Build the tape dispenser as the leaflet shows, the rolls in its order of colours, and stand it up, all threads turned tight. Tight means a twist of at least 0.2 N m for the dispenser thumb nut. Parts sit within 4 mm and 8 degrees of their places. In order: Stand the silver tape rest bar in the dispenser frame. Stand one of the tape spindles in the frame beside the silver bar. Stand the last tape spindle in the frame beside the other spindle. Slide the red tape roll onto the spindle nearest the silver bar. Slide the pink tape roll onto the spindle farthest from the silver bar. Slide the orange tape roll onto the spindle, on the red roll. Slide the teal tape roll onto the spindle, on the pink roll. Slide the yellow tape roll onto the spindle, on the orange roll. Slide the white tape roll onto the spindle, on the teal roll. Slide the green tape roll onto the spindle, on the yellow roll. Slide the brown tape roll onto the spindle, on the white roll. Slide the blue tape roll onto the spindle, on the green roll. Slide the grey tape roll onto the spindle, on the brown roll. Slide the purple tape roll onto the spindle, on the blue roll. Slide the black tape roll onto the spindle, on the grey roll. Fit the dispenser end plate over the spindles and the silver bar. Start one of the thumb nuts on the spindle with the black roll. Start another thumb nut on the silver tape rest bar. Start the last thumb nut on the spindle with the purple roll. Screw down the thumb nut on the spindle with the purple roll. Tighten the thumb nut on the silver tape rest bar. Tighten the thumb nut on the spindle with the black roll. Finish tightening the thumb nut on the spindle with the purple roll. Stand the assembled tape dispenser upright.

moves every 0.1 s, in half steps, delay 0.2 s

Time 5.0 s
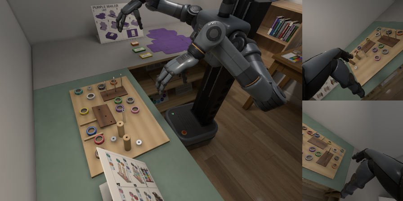C545 R474580469500600500406500465096t517487622i529606624m506607625r482607621e504569559 L524593374499600500594501535096t517513622i529394623m506393625r482393621e620598364

hold
B500500502
B501500507
B502500515
B503500523
R501500497 L501500497 B504500530
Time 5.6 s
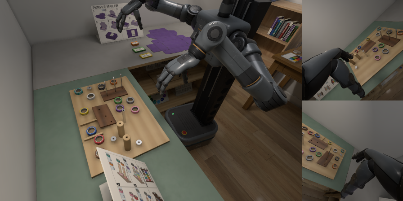C545 R474580467500600500407500464096t517487622i529606624m506607625r482607621e503569558 L526593373499600500593501536096t517513622i529394623m506393625r482393621e620598364

B505500536
R501500497 L502500499 B506500542
L502500499 B507500548
B508500554
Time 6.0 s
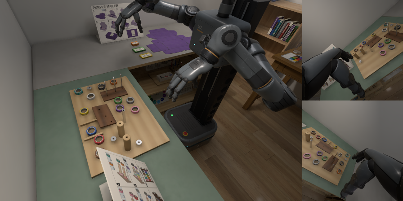C545 R476580453500600500411500455096t517487622i529606624m506607625r482607621e496569548 L536593364499600500589501545096t517513622i529394623m506393625r482393621e630598364

B508500559
L502500499 B509501564
R502498499 B510501569
B510501572
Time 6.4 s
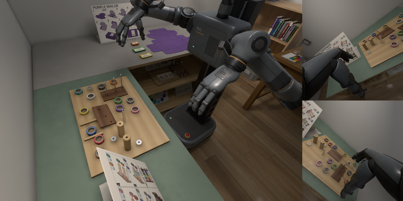C545 R481580429500600500419500441096t517487622i529606624m506607625r482607621e486569527 L556593352500600500580501560096t517513622i529394623m506393625r482393621e648598367

B510501575
B511501579
L503500501 B512501581
R502500499 B512501582
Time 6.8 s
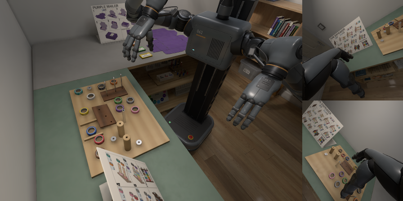C545 R495580399500600500434500425096t517487622i529606624m506607625r482607621e478568497 L585593341500600500565501576096t517513622i529394623m506393625r482393621e670598376

B512501583
B511501584
B511501584
B512501583
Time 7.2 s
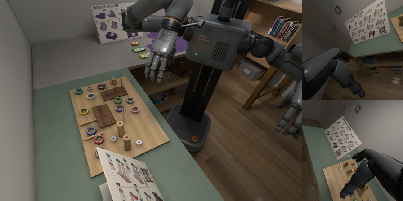C545 R518580370500600500455500410096t517487622i529606624m506607625r482607621e477568460 L619594336500600500544500590096t517513622i529394623m506393625r482393621e693599392

B512501581
B511501578
B510501576
B510501573
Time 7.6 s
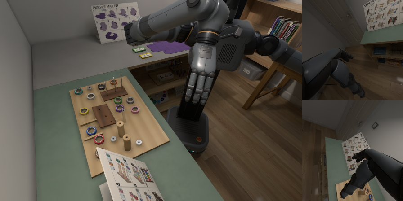C545 R547580348500600500479500402096t517487622i529606623m506607625r482607621e485568425 L654594340500600500520501598096t517513622i529394623m506393625r482393621e711599413

B510501568
B509501564
L497500499 B508501559
B508501554
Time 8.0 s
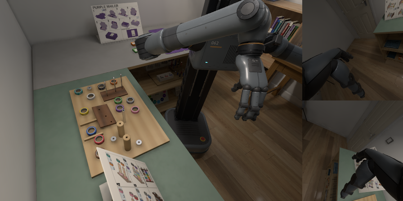C545 R576580335500600500501500400096t517487622i529606624m506607625r482607621e500568396 L683593351500600499498501600096t517513622i529394623m506393625r482393621e723599435

B507501548
R498500501 B506501542
B505501536
R496500500 B504501529
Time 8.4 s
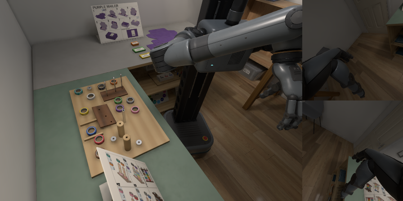C545 R599580330500600500517500401096t517487622i529606624m506607625r482607621e515568377 L701594363500600499482501598096t517513622i529394623m506393625r482393621e728599453

L497500499 B503501522
B502501516
L497498499 B501501509
R498498501 L499498498 B503501503
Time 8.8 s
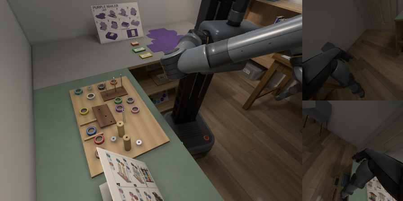C545 R611580329500600500525500403096t517487622i529606623m506607625r482607621e524569368 L710594370500600499474501597096t517513622i529394623m506393625r482393621e730599463

B512501500
B525501499
R503506492 B539500495
B549500492
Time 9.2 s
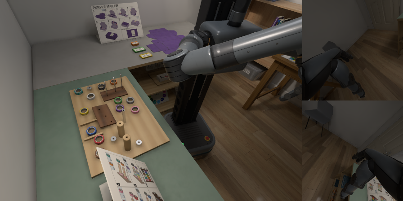C545 R614579327500600500527500404096t517487622i529606624m506607625r482607621e527568364 L713593369500600499472501596096t517513622i529394623m506393625r482393621e730598463

B556500493
B560499495
B559499494
B555499496
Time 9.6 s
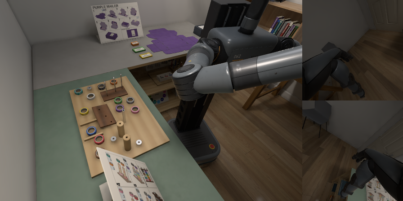C545 R620580304500600500527500404096t517487622i529606623m506607625r482607621e532569344 L719593346500600499473501596096t517513622i529394623m506393625r482393621e736598444

B547499498
B536499498
B523499499
B510499500
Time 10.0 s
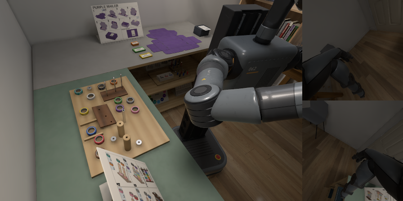C545 R625580281500600501526501403096t517487622i529606623m506607625r482607621e538569322 L724594322500600500474500596096t517513622i529394623m506393625r482393621e743598419

B502499498
B499499492
B499499483
B500499474
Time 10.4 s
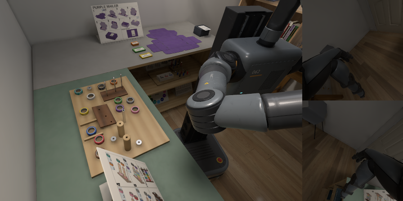C545 R624580278500600500525500403096t517487622i529606623m506607625r482607621e538569316 L724593318500600499475501597096t517513622i529394623m506393625r482393621e744598412

B500499467
R496500500 L496500497 B500499460
R496498502 B500499453
B500499447
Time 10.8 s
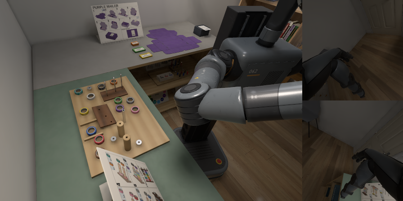C545 R613580277500600500517500401096t517487622i529606623m506607625r482607621e531569322 L715594309500600500483500599096t517513622i529394623m506393625r482393621e743598403

B500499441
L497500499 B500499436
R498500501 B500499432
B500499428
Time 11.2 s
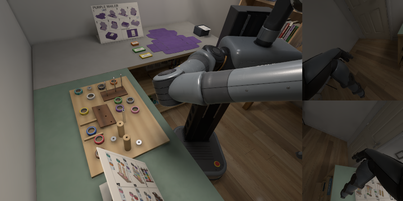C545 R589580280500600500500500400096t517487622i529606623m506607625r482607621e517568337 L695594294500600499500501600096t517513622i529394623m506393625r482393621e739598383

B500499424
B500499421
R498500501 B499499419
B499499417
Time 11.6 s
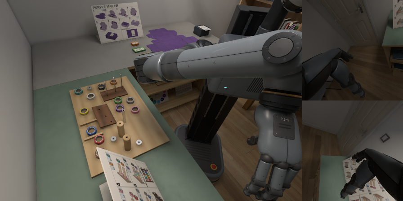C545 R559580289500600500478500403096t517487622i529606623m506607625r482607621e502569360 L666594279500600500522501598096t517513622i529394623m506393625r482393621e728598356

B500499416
B500499417
B499499417
B499499419
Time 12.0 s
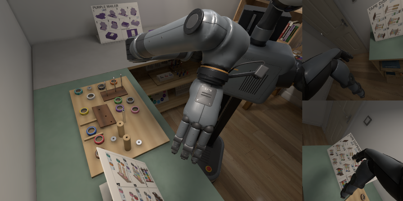C545 R528580307500600500454500411096t517487622i529606623m506607625r482607621e491569390 L629593270500600500546501589096t517513622i529394623m506393625r482393621e710598330

L501498502 B500499420
B500499424
B499499428
B499499432
